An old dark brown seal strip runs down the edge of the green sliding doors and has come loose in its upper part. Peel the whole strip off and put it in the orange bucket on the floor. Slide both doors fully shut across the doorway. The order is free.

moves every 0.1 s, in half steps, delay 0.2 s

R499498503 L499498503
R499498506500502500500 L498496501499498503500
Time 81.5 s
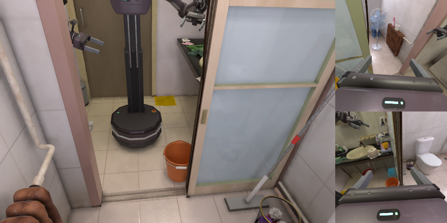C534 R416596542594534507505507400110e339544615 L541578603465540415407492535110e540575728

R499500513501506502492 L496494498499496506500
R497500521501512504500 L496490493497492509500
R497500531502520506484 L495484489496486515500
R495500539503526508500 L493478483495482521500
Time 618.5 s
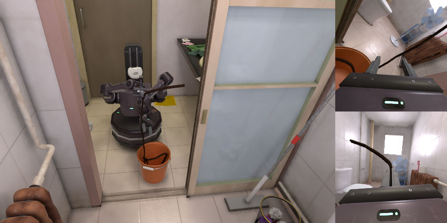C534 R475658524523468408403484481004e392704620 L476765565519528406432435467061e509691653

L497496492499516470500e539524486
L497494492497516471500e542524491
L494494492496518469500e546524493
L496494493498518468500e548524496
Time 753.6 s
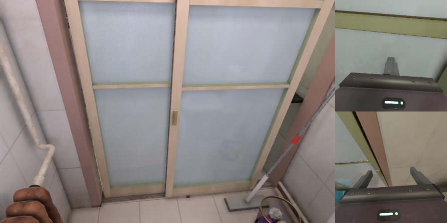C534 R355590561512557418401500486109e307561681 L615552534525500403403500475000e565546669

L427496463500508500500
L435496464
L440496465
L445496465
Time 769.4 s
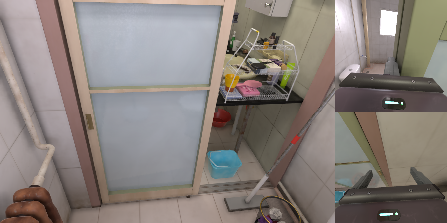C534 R354590560511557418401500486109e307561682 L583551527499499400400500501000e565545671

L514500527
R502498503 L519500545
L515502565504500499500
R503498505 L497506574510498500508
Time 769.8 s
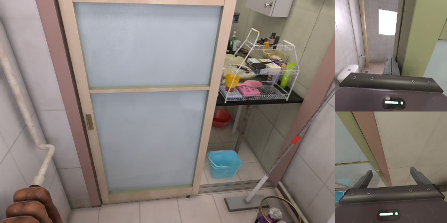C534 R353591560512557419401500486109e307561681 L584551530497500400400500503000e566546676

L481508583513494501500
L468514585517494500516
L457520582522494500500
L451528577527494501528
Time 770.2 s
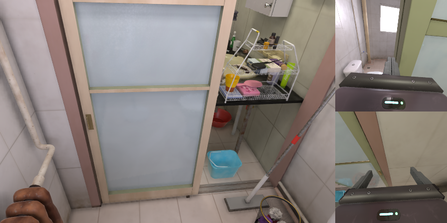C534 R355590560512557418401500486109e307561681 L584553547500508400400499500000e568553694

L451538570530496501500
L449548564533496502516
L448554559536496503500
L446556556537496504518
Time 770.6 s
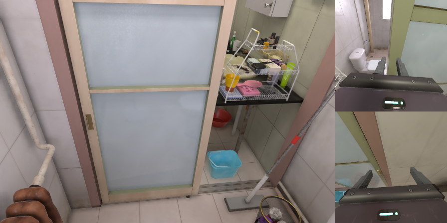C534 R354590560512557418401500486109e307561681 L573561563504527404400499496037e567559704

L445556554537496504500e500500490
L443556555537496504518
L444554557536496503500
L445556559536496503518
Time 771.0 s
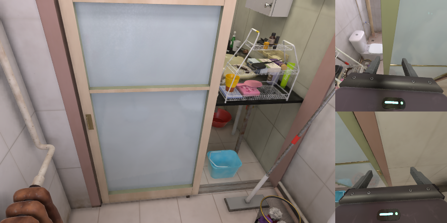C534 R354591560512557419401500486109e307561681 L562573576506552415400499492069e567560705

L445556559537494504500
L446554556537496504514
L452548550533496502500
L458542545528496503504
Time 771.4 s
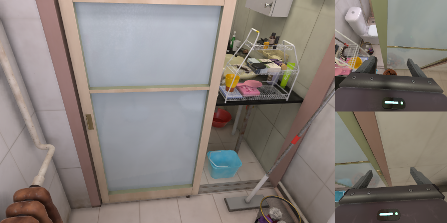C534 R354590560512557418401500486109e307561681 L550585588507573432401499489101e568557701

L470530535521498503500
L481518522513500501500
L491508511506500501500
hold
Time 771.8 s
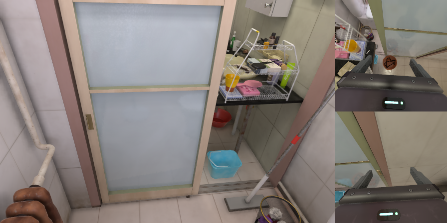C534 R354591560512557419401500486109e307561681 L542593597508584446401500487110e568553697

hold
hold
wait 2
L502500503
R499498503
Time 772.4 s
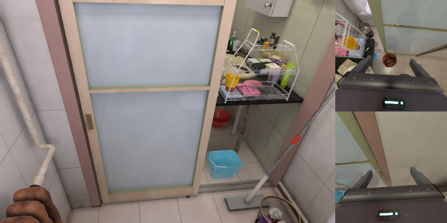C534 R354591560512557419401500486109e307561681 L541594597507585448401500486110e568553696

hold
hold
hold
hold
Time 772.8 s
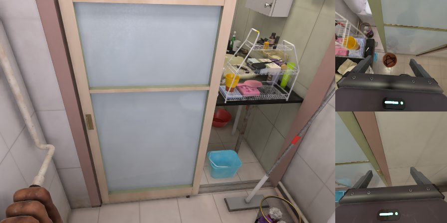C534 R354590560512557419401500486109e307561681 L542594597507585448401500486110e568553697

hold
hold
hold
hold
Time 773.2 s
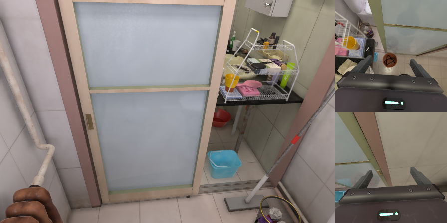C534 R354590560512557419401500486109e307561681 L542594597507585448401500486110e568553697

hold
hold
hold
hold
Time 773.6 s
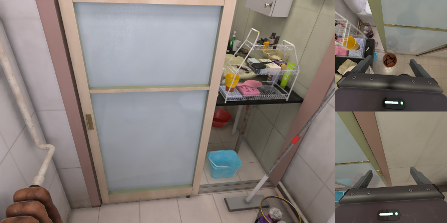C534 R354590560512557419401500486109e307561681 L542594597507585448401500486110e568553697

done
